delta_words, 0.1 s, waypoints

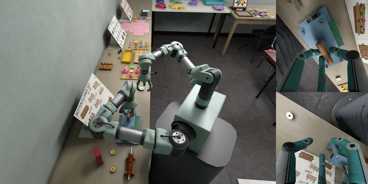R 45 820 878, 1 100 2, -8 2 -100, 57, tips 0 -37 147, 31 18 147, -32 19 147. L -51 874 680, -1 100 0, -100 -1 6, 22, tips 0 32 146, 12 -6 146, -10 -7 147. Base. Camera 1056, 0 70 71, 100 0 0

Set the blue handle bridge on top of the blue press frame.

R right 0 open 1i500500500m500500500 L up 1 cw 1 open 28t500505500i516491500m482490500 B500501500
